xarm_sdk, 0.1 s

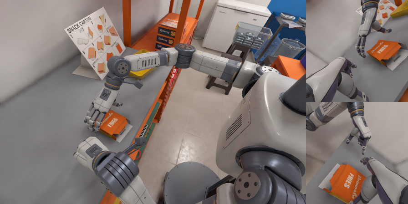R 565 120 62, 0 0 -100, 1 100 0, 96, tips 15 -34 108, 21 126 110, 4 127 111, -13 128 107, -30 123 86. L 509 268 62, 26 -6 -96, -94 22 -26, 64, tips 15 9 124, 16 -97 126, 6 -43 74, -10 -40 65, -21 -39 59. Base. Camera 282 397 579, 24 -65 -72, -88 -45 11
right.set_servo_cartesian([565.1, 120.0, 62.0, 179.9, -0.3, 179.3])
right.set_gripper_position(850)
right.move_thumb(14.9, -34.4, 108.0)
right.move_index(21.0, 126.2, 110.0)
right.move_middle(4.2, 127.1, 110.8)
right.move_ring(-12.6, 127.6, 107.0)
right.move_little(-29.9, 122.8, 86.2)
left.set_servo_cartesian([508.9, 267.7, 61.8, -164.7, 0.2, -102.8])
left.set_gripper_position(569)
left.move_thumb(15.4, 9.1, 123.8)
left.move_index(15.5, -96.8, 126.4)
left.move_middle(6.2, -43.5, 74.1)
left.move_ring(-9.6, -40.3, 65.3)
left.move_little(-21.4, -39.0, 59.2)
base.move(0.0, 0.0, 0.0)

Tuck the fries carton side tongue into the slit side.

right.set_servo_cartesian([564.4, 117.8, 45.8, 180.0, 0.2, 178.8])
right.move_thumb(14.9, -32.1, 110.7)
right.move_index(21.0, 124.1, 111.5)
right.move_middle(3.7, 125.5, 112.4)
right.move_ring(-12.6, 123.6, 110.6)
right.move_little(-28.3, 118.4, 90.9)
left.set_servo_cartesian([508.9, 267.6, 61.7, -164.7, 0.2, -102.8])
left.set_gripper_position(425)
left.move_thumb(15.4, -5.1, 124.3)
left.move_index(15.5, -90.2, 125.1)
left.move_middle(6.4, -42.6, 73.3)
left.move_ring(-9.6, -40.1, 65.1)
left.move_little(-20.9, -38.2, 58.5)
